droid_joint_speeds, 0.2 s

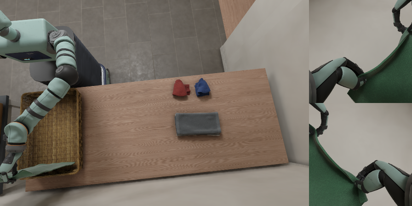R joints 131 47 -111 71 49 -36 102, 752 -93 459, 74 12 -67, 66 10 74, 0, tips 13 36 102, 17 48 105, 4 49 105. L joints 121 51 -93 71 51 -40 88, 753 102 459, 73 -13 -67, -66 12 -74, 0, tips 15 -37 102, 17 -48 104, 4 -49 104. Torso joints 212. Base. Camera 643 700 1186, -20 0 -98, 9 100 -1

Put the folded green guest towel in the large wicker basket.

[-0.05, -0.16, -0.04, -0.29, 0.09, 0.16, -0.17, 1.00, 0.000, 0.000, 0.000, 0.000, 0.000, 0.000, 0.000, 0.000, 0.000, -0.02, -0.10, -0.03, -0.24, 0.04, 0.16, -0.14, 1.00, 0.000, 0.000, 0.000, 0.000, 0.000, 0.000, 0.000, 0.000, 0.000, -0.004, 0.000, 0.000, 0.00]
